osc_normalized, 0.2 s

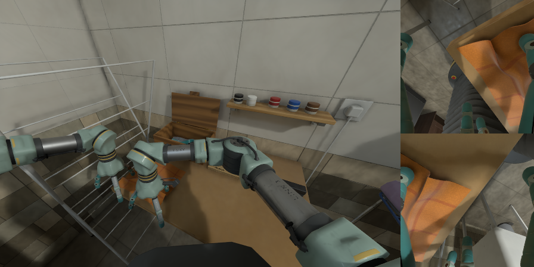R 401 159 22, -9 5 -99, -88 47 10, 142, tips 0 -80 147, 71 41 146, -71 41 146. L 499 338 23, -9 5 -99, 88 -47 -10, 142, tips 0 79 148, 71 -41 146, -71 -41 147. Base. Head -3 33. Camera 112 -3 534, 83 -5 -55, -6 -100 0

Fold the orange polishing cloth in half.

[0.012, -0.006, -0.004, 0.000, 0.000, 0.000, -1.00, 0.000, 0.000, 0.000, 0.000, 0.000, 0.000, 0.000, 0.000, 0.000, 0.010, -0.005, -0.004, 0.000, 0.000, 0.000, -0.99, 0.000, 0.007, -0.003, 0.000, 0.000, 0.000, 0.000, 0.000, 0.000, 0.000, 0.000, 0.000, 0.000, 0.000]
